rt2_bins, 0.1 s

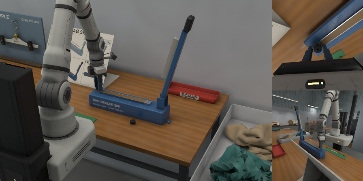R 471 58 900, -1 0 -100, -58 -81 1, 33. Base. Camera -928 -828 1803, 78 38 -49, 43 -90 -1

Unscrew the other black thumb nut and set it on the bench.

0 128 128 128 127 128 82 178 128 128 128
